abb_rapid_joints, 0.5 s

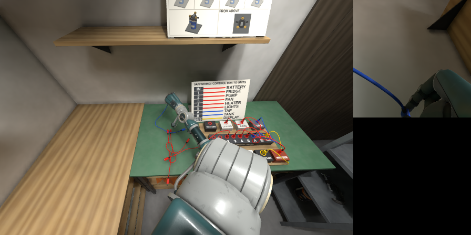R joints -9 23 29 93 -117 2 94, 511 -560 993, 57 -75 -33, 75 31 58, 0, tips 15 36 123, 18 56 125, 7 45 63, -10 43 56, -22 42 51. Torso joints 803. Base. Head -54 49. Camera 98 -68 1521, 39 -52 -76, -80 -59 0
MoveAbsJ [-9.0,23.3,29.1,93.3,-117.1,1.6,93.7], vmax, fine, tool0;
g_MoveTo 0.0;
Set_thumb [14.9,35.5,123.4];
Set_index [17.6,56.0,125.2];
Set_middle [6.6,44.8,63.1];
Set_ring [-9.9,42.7,55.9];
Set_little [-21.7,41.7,51.2];
Set_torso [802.7];
Set_base [0.0,0.0,0.0];
Set_head [-53.6,49.1];

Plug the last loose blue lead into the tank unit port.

MoveAbsJ [-13.6,30.4,25.9,96.6,-114.5,-17.4,107.8], vmax, fine, tool0;
Set_thumb [18.8,58.3,113.6];
Set_index [20.1,32.9,114.0];
Set_middle [6.6,44.8,63.0];
Set_ring [-10.0,43.0,55.4];
Set_little [-21.4,41.7,51.2];
Set_base [-0.1,0.0,0.0];
